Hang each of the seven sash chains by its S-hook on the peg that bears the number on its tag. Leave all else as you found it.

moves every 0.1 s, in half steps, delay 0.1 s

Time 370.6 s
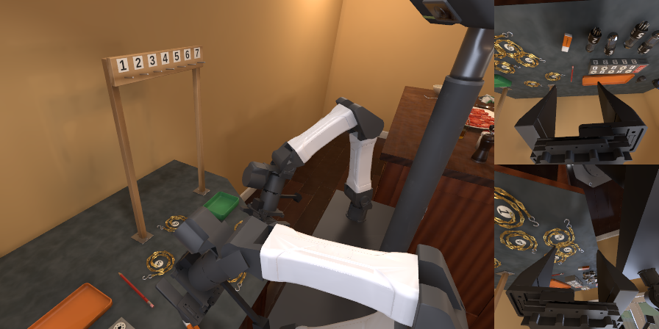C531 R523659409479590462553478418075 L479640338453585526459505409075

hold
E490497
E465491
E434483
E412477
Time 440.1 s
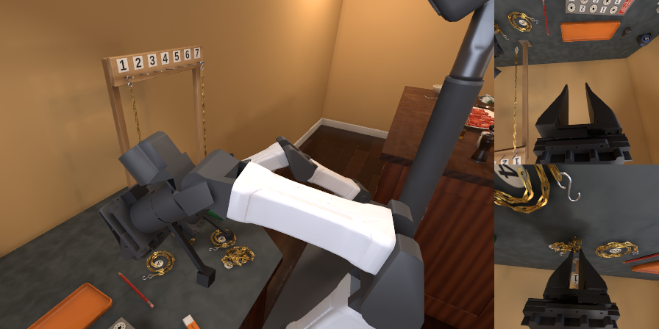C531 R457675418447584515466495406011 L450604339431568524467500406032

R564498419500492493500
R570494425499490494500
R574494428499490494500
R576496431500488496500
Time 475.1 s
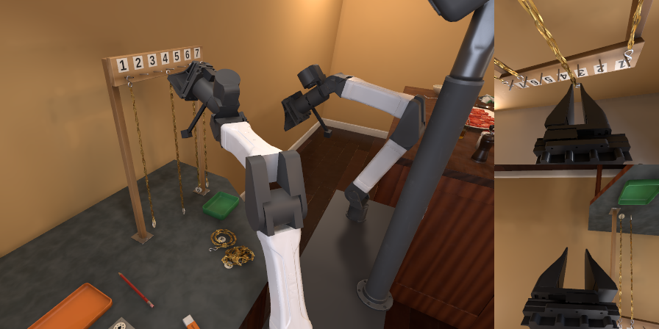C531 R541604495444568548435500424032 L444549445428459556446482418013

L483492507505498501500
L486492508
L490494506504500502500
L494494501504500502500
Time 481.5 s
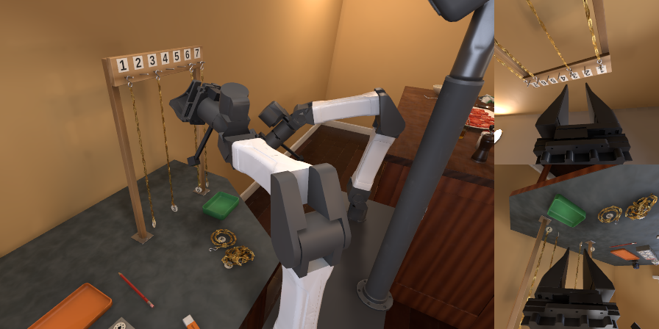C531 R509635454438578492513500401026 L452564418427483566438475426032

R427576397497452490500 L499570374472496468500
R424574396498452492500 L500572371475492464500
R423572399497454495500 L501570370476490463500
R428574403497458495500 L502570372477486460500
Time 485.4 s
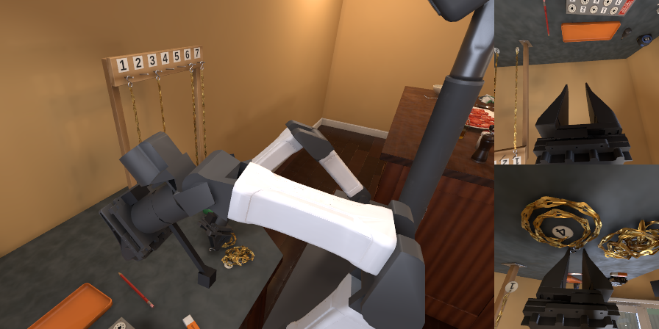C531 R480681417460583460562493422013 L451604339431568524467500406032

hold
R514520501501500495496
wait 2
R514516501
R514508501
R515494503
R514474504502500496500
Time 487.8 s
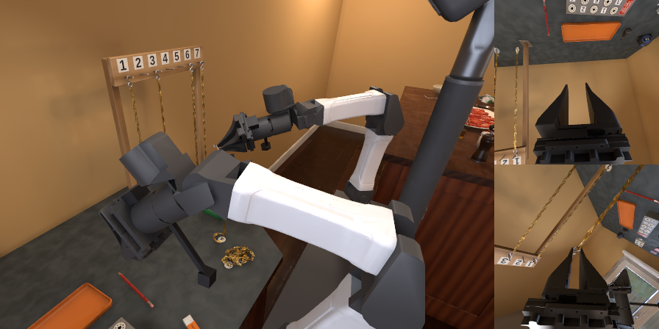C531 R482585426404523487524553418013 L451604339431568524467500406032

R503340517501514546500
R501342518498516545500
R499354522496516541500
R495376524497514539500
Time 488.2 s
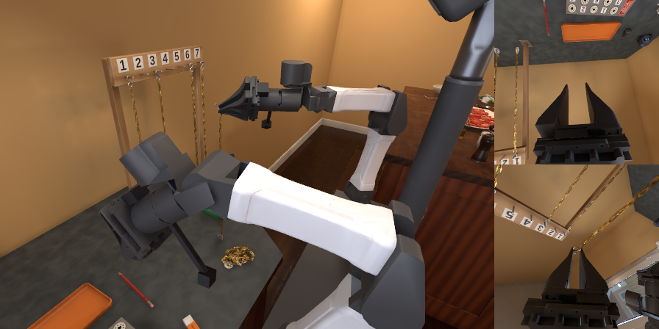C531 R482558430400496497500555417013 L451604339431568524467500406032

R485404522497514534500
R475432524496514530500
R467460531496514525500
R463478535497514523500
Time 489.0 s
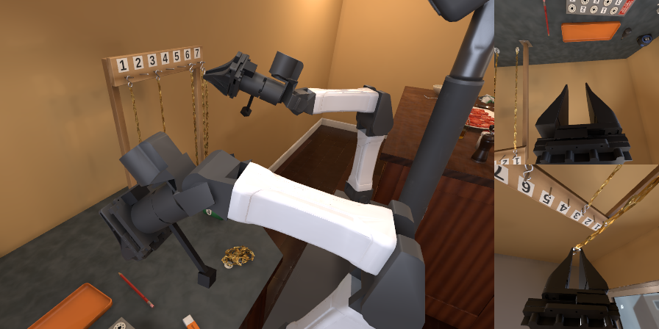C531 R470544441407467514471547417013 L451604339431568524467500406032

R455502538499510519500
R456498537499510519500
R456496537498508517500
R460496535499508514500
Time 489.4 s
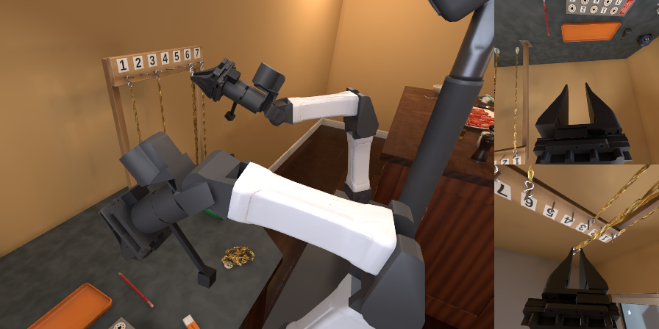C531 R461547448412458521461543419013 L451604339431568524467500406032

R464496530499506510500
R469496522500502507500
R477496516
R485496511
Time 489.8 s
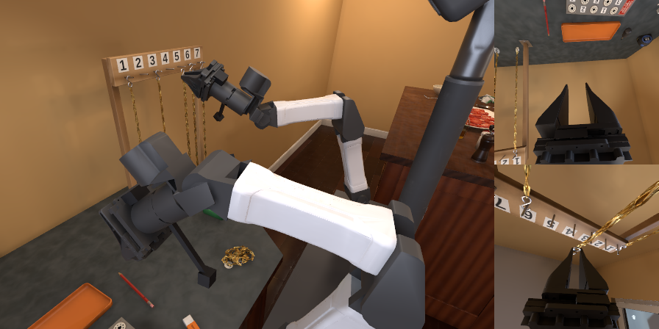C531 R454547453414454524456540420013 L451604339431568524467500406032

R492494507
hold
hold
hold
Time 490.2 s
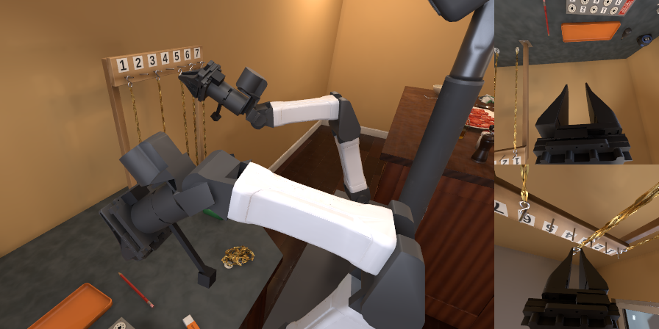C531 R452548454415454524456540420013 L451604339431568524467500406032

hold
hold
hold
hold
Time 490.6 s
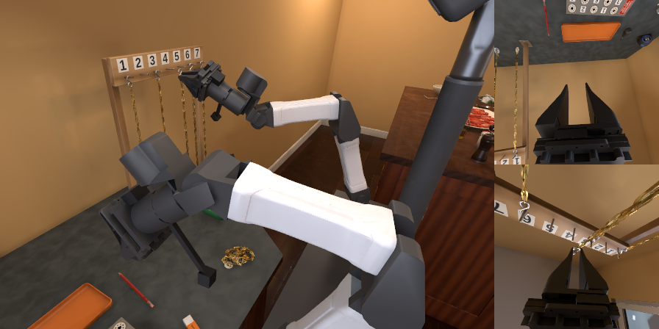C531 R452548454415454524456540420013 L451604339431568524467500406032

hold
hold
hold
hold
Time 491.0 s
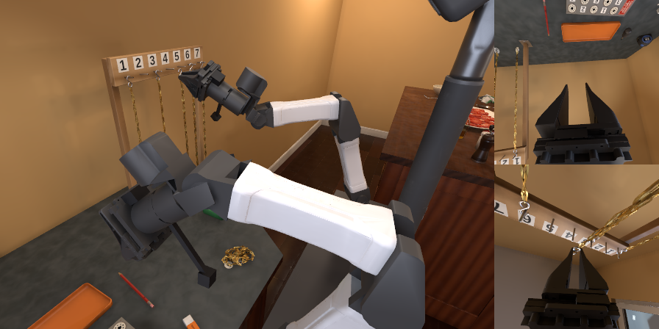C531 R452548454415454524456540420013 L451604339431568524467500406032

hold
hold
hold
hold
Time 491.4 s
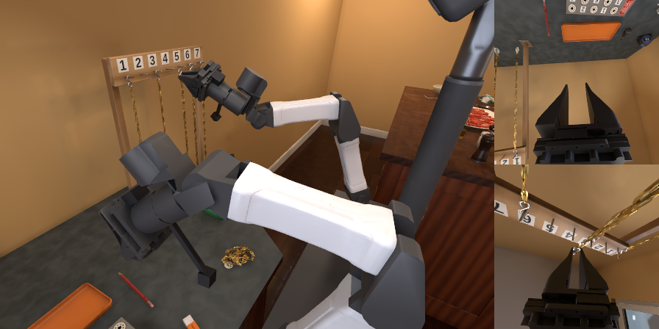C531 R452548454415454524456540420013 L451604339431568524467500406032

hold
hold
hold
hold
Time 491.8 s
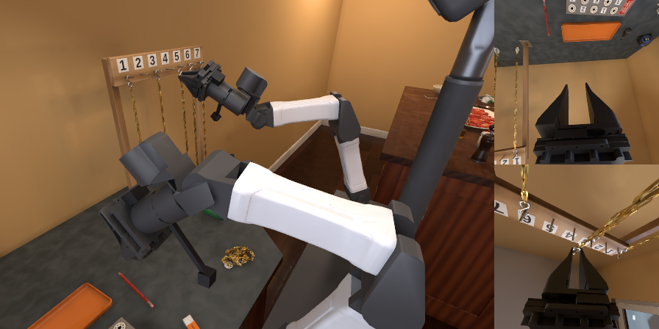C531 R452548454415454524456540420013 L451604339431568524467500406032

hold
R495494507500500504500
R491492512500502504500
R487492514
R485492513499502505500
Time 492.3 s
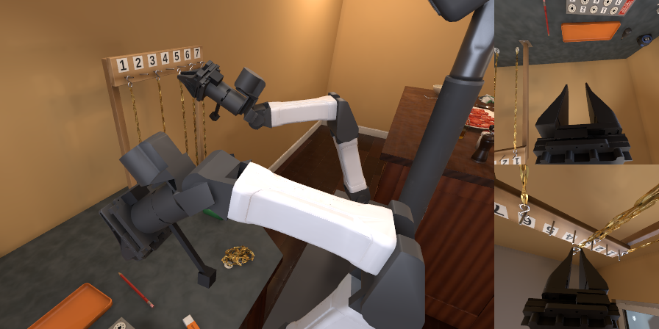C531 R451548456415453524455540420013 L451604339431568524467500406032

R486492512
R489494509500502504500
hold
hold
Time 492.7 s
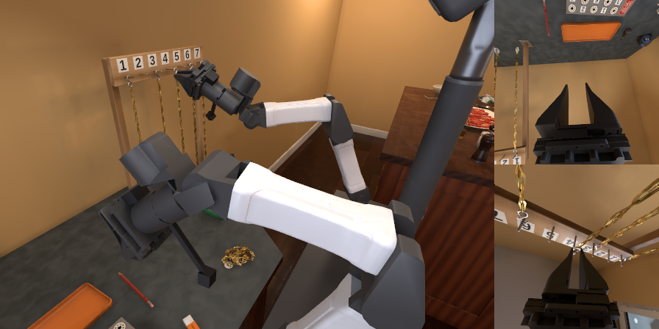C531 R448548458416452526453539421013 L451604339431568524467500406032

hold
hold
hold
hold
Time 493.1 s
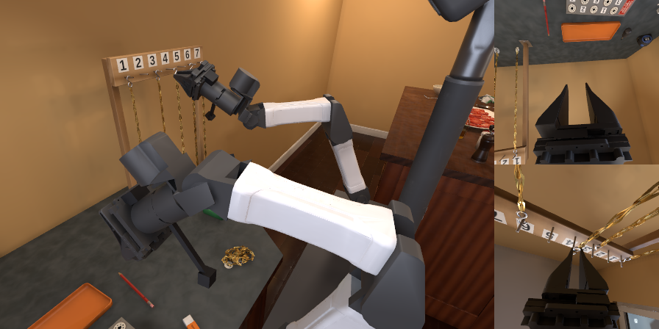C531 R448548458416452526453539421013 L451604339431568524467500406032

hold
hold
hold
hold
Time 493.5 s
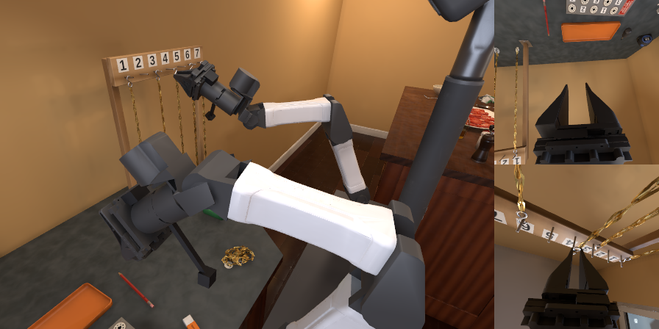C531 R448548458416452526453539421013 L451604339431568524467500406032

hold
hold
hold
hold
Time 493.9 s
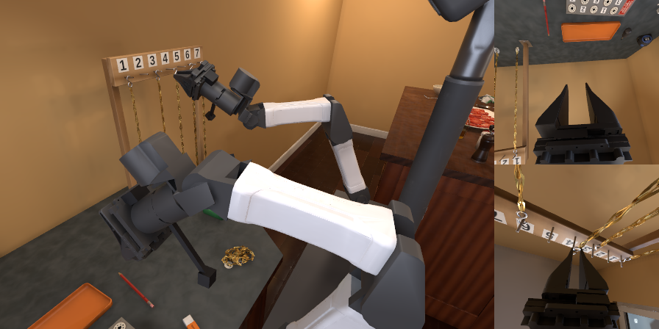C531 R448548458416452526453539421013 L451604339431568524467500406032

hold
hold
hold
hold
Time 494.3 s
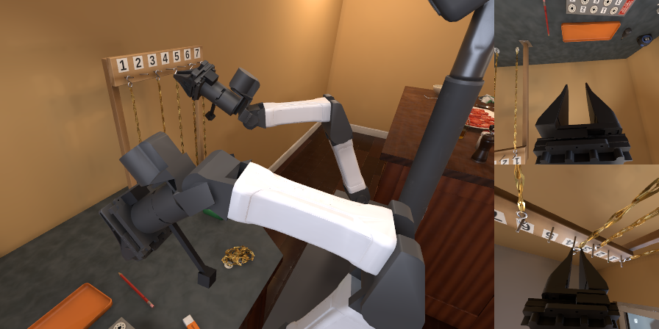C531 R448548458416452526453539421013 L451604339431568524467500406032

R500492504
R497492506
R495494507
R492494509500502504500
R487496510
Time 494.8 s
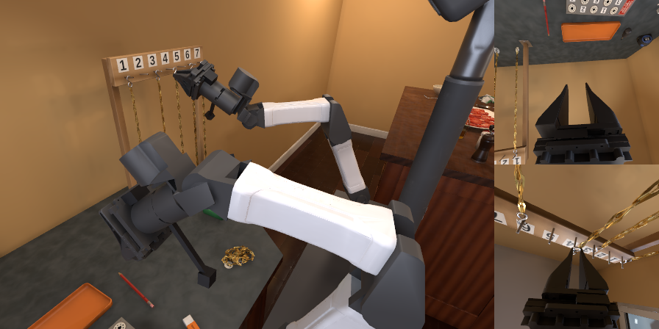C531 R447548459416452526453539421013 L451604339431568524467500406032

R484498509500502504500
R487498510
R489498509
R492502507
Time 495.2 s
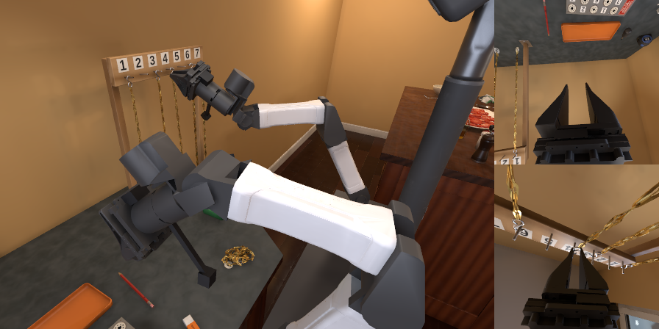C531 R445548460417451527452538421013 L451604339431568524467500406032

R497504502500500500500
R499504503
hold
hold
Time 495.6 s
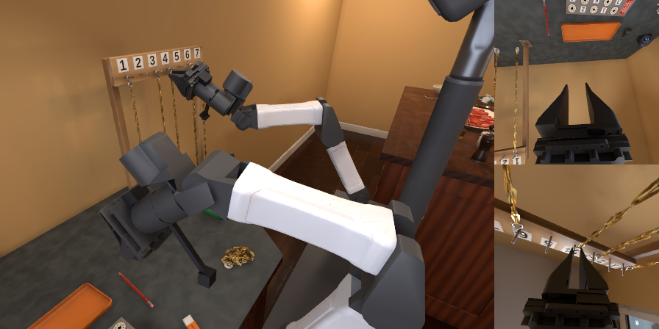C531 R444548461418450527451538421013 L451604339431568524467500406032

hold
hold
hold
hold
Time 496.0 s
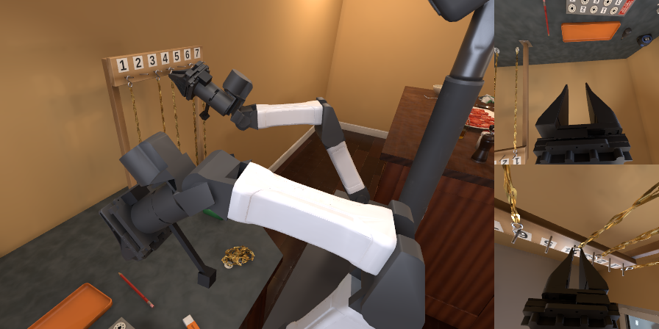C531 R444548461418450527451538421013 L451604339431568524467500406032

hold
hold
hold
hold
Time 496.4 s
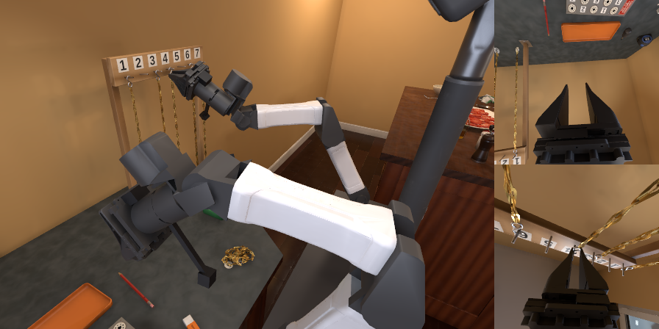C531 R444548461418450527451538421013 L451604339431568524467500406032

hold
hold
hold
hold
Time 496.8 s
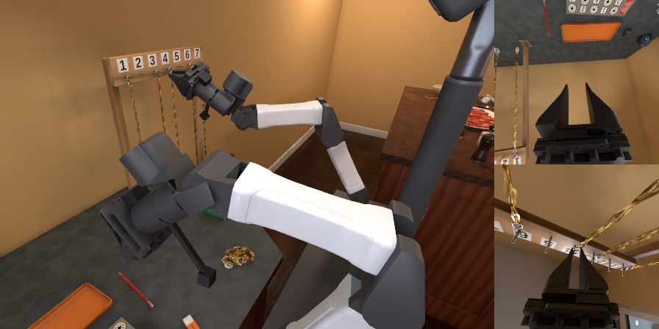C531 R444548461418450527451538421013 L451604339431568524467500406032

hold
hold
hold
hold
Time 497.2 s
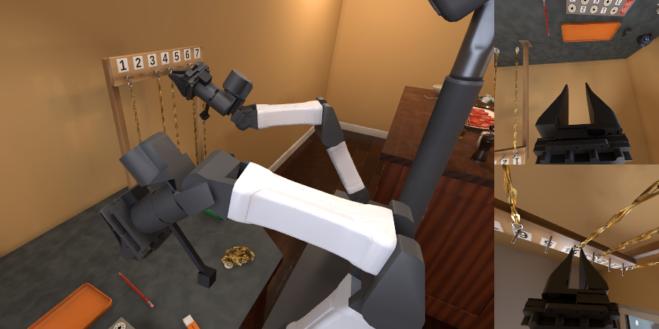C531 R444548461418450527451538421013 L451604339431568524467500406032

hold
hold
hold
R499506503499502498519
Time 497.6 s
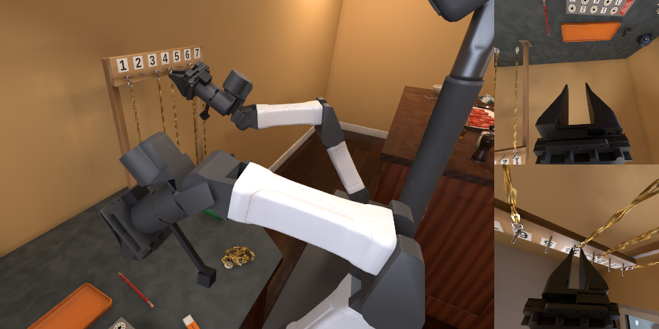C531 R444548461418450527451538421013 L451604339431568524467500406032

hold
hold
hold
hold
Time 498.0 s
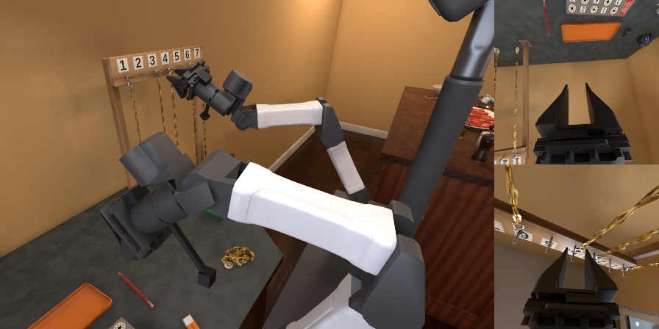C531 R444548461418450527451538422032 L451604339431568524467500406032

hold
L503504505499502498500
R500506500500500500500 L508508509499506498500
R505508497 L516518521496514498497
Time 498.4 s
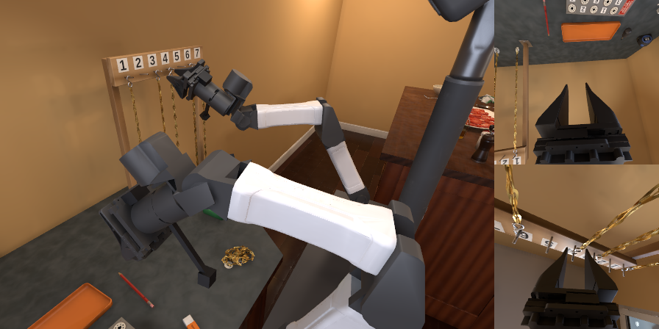C531 R444548460418450527451538421032 L451604340431568525466500406032

R514510496 L529532534494524494500
R528508493501498497500 L544544553492534491500
R547506482500496496500 L558556566490544490500
R566508478499494491500 L570566577488554491497
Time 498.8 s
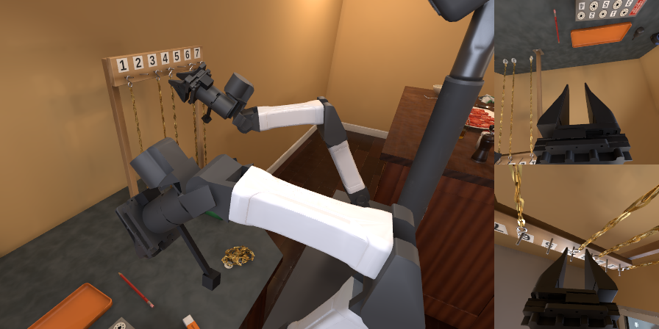C531 R446551460417452527452539421032 L456610346438572532453499412029

R581514481496494486500 L576572583487560489500
R593526493495494480500 L577572585485562490500
R599542508493494472500 L578574587486562492500
R601558518487496466500 L579576589486562492497
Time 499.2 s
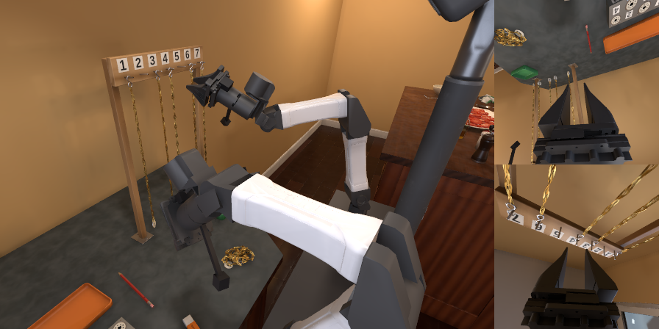C531 R461554457412460525458542419032 L470623362459579546422496437026

R600566537482500460500 L580576590486562492500
R602572550478504457500 L580578590486562492500
R604574553476506458500 L579578586486560492500
R607576554473510460500 L581580585486558492497
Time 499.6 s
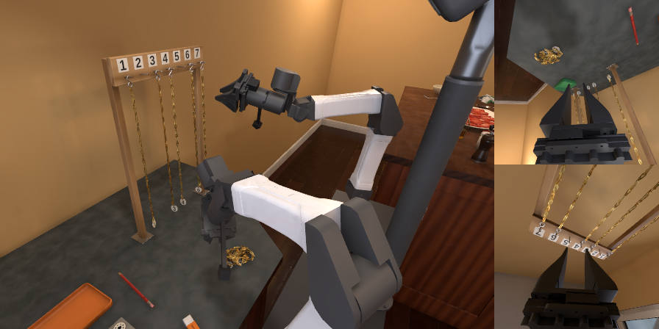C531 R481565464405485527469541414032 L486637380484585550403496475023

R605572555471514461500 L581576585487556494500
R605570555467518463500 L576574583489554493500
R607568554466522464500 L566574575492546493500
R610568555462526466500 L555576560493538495500
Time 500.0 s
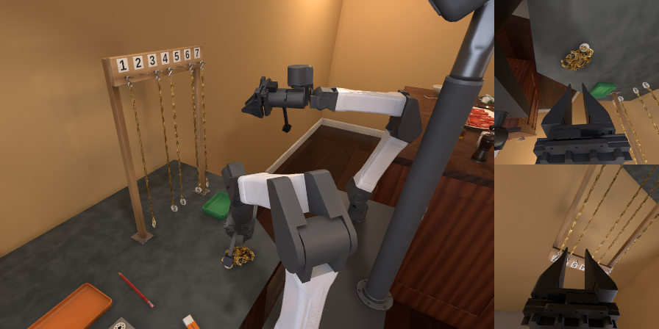C531 R501579475408516535471532410032 L501652396507590544401501514020

R607564554460530467500 L542572545494528497500
R604560553459536473500 L529564530496518498500
R601556551458538476500 L517554518499510498500
R592550544463538480500 L508540509
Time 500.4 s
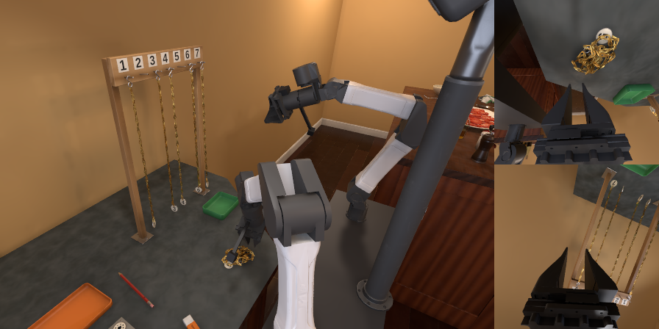C531 R525595487426550546455514412032 L510668405518591537406504534020

R578542538468534484500 L505530504
R559534531475528489500 L504520500
R540524521482520492500
R523514512489512497500
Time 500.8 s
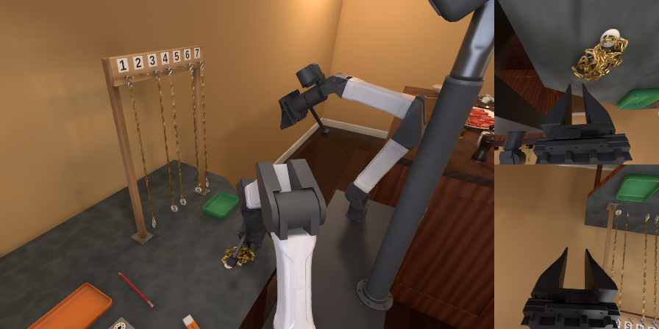C531 R539603494443566548437503422032 L510672406518591537406504535020

hold
hold
hold
L506518506497492499500
